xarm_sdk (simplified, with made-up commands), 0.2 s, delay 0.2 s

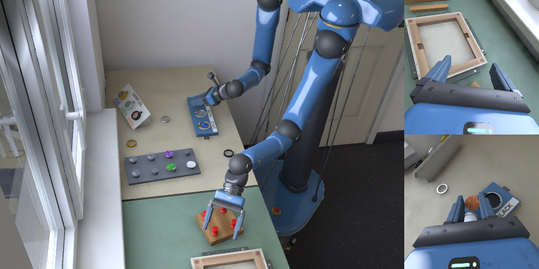R 430 -174 72, 53 -62 -57, -76 -65 -1, 35. L 671 551 118, 56 56 -60, 71 -71 0, 90. Base. Camera 1111 1255 1238, -34 -67 -65, -91 42 4
right.set_servo_cartesian([430.4, -174.2, 72.1, -179.3, -55.0, -50.2])
right.set_gripper_position(317)
left.set_servo_cartesian([670.9, 551.0, 118.4, 179.9, -52.9, 45.2])
left.set_gripper_position(814)
base.move(0.0, 0.0, 0.0)

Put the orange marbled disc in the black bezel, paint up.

right.set_servo_cartesian([400.9, -218.4, 69.6, -180.5, -55.4, -61.7])
right.set_gripper_position(282)
left.set_servo_cartesian([670.9, 550.9, 118.5, 179.9, -52.9, 45.2])
base.move(0.0, 0.1, 0.0)
